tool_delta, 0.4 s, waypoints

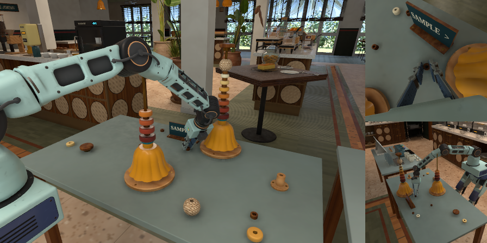R 24 498 938, -27 82 51, 89 0 46, 20. Base. Camera 524, 0 38 93, 100 0 0

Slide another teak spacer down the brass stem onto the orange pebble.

R572473362503500496491 B500500500
